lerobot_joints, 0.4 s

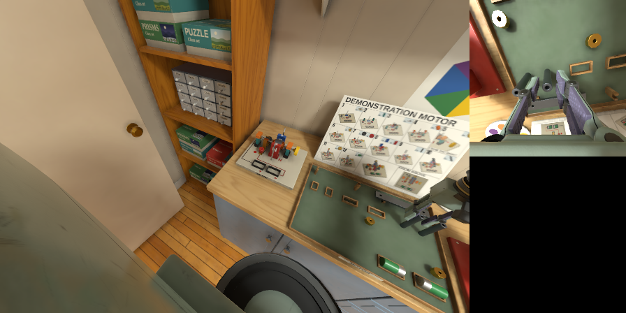R joints 77 98 -89 81 98 -93 16, 698 -348 77, -1 0 -100, 20 98 0, 31. Torso joints 611. Base. Camera 225 42 562, 59 36 -72, 52 -85 0
{"j1.pos": 77.3, "j2.pos": 98.1, "j3.pos": -88.6, "j4.pos": 81.1, "j5.pos": 98.0, "j6.pos": -93.0, "j7.pos": 15.9, "grip.pos": 26, "t1.pos": 611.3, "forward.pos": 0.0, "left.pos": 0.0, "turn_left.pos": 0.0}

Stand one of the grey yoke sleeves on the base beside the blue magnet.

{"j1.pos": 77.3, "j2.pos": 98.1, "j3.pos": -88.6, "j4.pos": 81.1, "j5.pos": 98.0, "j6.pos": -93.0, "j7.pos": 15.9, "grip.pos": 6, "t1.pos": 611.3, "forward.pos": 0.1, "left.pos": 0.0, "turn_left.pos": 0.0}
